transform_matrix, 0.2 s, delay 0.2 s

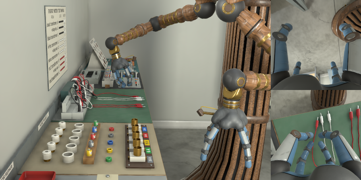R 543 -315 88, -35 6 -93, 78 57 -26, 32, tips 0 -26 179, 25 0 178, 0 26 178, -25 0 178. L 158 597 51, 0 0 -100, 45 -89 0, 195, tips 0 110 179, 110 0 179, 0 -110 179, -110 0 179. Base. Camera 550 1700 576, -3 -97 -25, -100 3 3
right matrix: -0.518 0.778 -0.355 0.543 0.817 0.574 0.065 -0.315 0.254 -0.256 -0.933 0.088; gripper: 0.032; thumb: 0.000 -0.026 0.179; index: 0.025 0.000 0.178; middle: 0.000 0.026 0.178; ring: -0.025 0.000 0.178
left matrix: 0.893 0.450 0.003 0.158 0.450 -0.893 -0.002 0.597 0.002 0.003 -1.000 0.051; gripper: 0.195; thumb: 0.000 0.110 0.179; index: 0.110 0.000 0.179; middle: 0.000 -0.110 0.179; ring: -0.110 0.000 0.179
base: 0.000 0.000 0.000

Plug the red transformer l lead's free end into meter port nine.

right matrix: -0.509 0.778 -0.369 0.528 0.818 0.570 0.073 -0.308 0.267 -0.264 -0.927 0.082; ring: -0.026 0.000 0.178
left matrix: 0.893 0.450 0.003 0.158 0.450 -0.893 -0.002 0.597 0.001 0.003 -1.000 0.051
